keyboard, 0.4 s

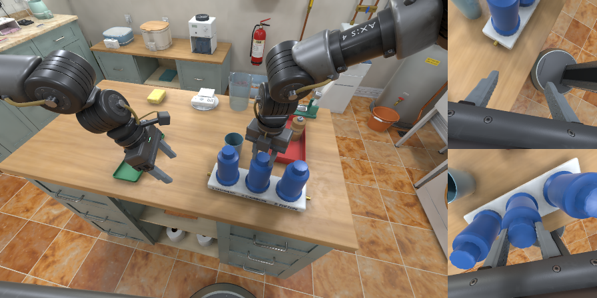R 118 456 361, 1 100 0, 88 -1 -48, 41. L -150 433 314, 42 91 2, 4 0 -100, 74. Base. Head 5 49. Camera 635, 0 75 66, 100 0 0

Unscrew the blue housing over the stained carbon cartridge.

R> z11
